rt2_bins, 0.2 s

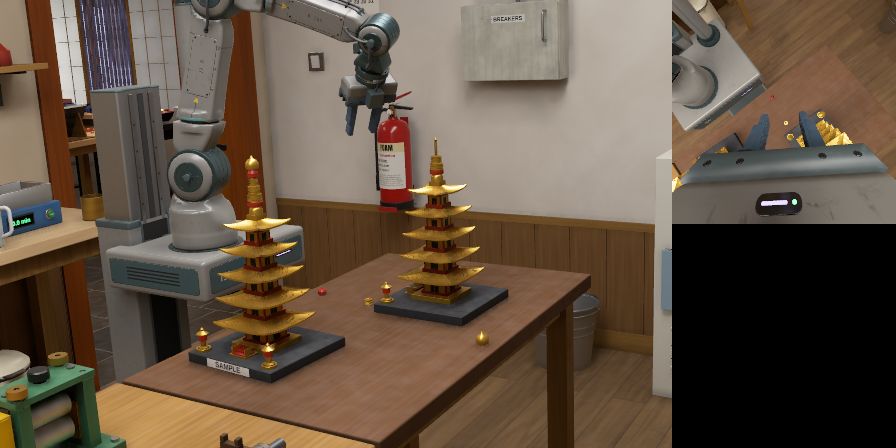R 366 189 396, -42 27 -87, 55 84 0, 43. Base. Camera 1440 -1442 631, -56 80 -22, 82 57 -6

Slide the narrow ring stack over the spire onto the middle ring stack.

0 128 128 124 129 131 158 156 128 128 128
